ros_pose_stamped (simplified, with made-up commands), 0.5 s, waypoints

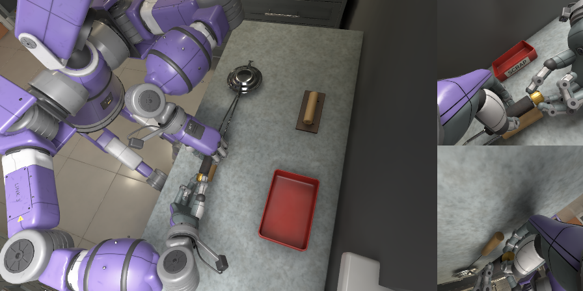R 499 -82 65, -22 98 0, -60 -13 -79, 14, tips 16 31 125, 24 59 125, 5 61 124, -10 40 62. L 487 -24 71, 0 0 -100, -98 -21 0, 18, tips 15 -28 124, 20 -62 125, 5 -62 125, -13 -62 121. Base. Camera 714 -173 633, -35 30 -89, 84 52 -16
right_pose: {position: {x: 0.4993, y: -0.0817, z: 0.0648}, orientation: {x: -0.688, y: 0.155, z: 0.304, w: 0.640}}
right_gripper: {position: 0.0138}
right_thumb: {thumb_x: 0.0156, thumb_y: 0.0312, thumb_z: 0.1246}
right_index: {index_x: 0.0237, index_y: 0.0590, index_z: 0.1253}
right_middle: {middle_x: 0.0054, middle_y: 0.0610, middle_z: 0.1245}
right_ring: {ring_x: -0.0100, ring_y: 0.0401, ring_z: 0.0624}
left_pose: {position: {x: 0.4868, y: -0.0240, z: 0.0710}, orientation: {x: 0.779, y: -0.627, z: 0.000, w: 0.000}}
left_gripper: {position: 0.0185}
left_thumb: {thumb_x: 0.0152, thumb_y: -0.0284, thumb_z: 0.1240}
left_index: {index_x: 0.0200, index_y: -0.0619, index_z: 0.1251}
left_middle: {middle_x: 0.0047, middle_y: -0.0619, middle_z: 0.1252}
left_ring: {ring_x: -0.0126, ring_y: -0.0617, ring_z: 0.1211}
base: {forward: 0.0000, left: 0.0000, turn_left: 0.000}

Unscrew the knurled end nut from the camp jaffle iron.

right_pose: {position: {x: 0.4986, y: -0.0827, z: 0.0644}, orientation: {x: -0.667, y: -0.236, z: -0.081, w: 0.702}}
right_gripper: {position: 0.0000}
right_thumb: {thumb_x: 0.0165, thumb_y: 0.0505, thumb_z: 0.1183}
right_index: {index_x: 0.0220, index_y: 0.0500, index_z: 0.1219}
right_middle: {middle_x: 0.0056, middle_y: 0.0543, middle_z: 0.1218}
right_ring: {ring_x: -0.0100, ring_y: 0.0406, ring_z: 0.0581}
left_pose: {position: {x: 0.4868, y: -0.0240, z: 0.0712}, orientation: {x: 0.781, y: -0.625, z: -0.001, w: -0.001}}
left_gripper: {position: 0.0038}
left_thumb: {thumb_x: 0.0159, thumb_y: -0.0425, thumb_z: 0.1199}
left_index: {index_x: 0.0198, index_y: -0.0560, index_z: 0.1233}
left_middle: {middle_x: 0.0041, middle_y: -0.0574, middle_z: 0.1236}
left_ring: {ring_x: -0.0131, ring_y: -0.0597, ring_z: 0.1205}
base: {forward: 0.0000, left: 0.0001, turn_left: 0.000}
